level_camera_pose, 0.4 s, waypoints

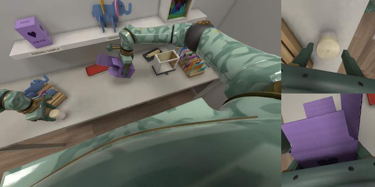R -115 467 415, -29 95 -10, -34 -1 94, 84. L -519 549 145, 0 100 0, 36 0 -93, 67. Camera 628, 0 89 45, 100 0 0
R471617354471595490466499594084 L370637286500600500536500407067

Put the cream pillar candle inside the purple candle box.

R471617354471595490466499594080 L370641286500600500536500407045
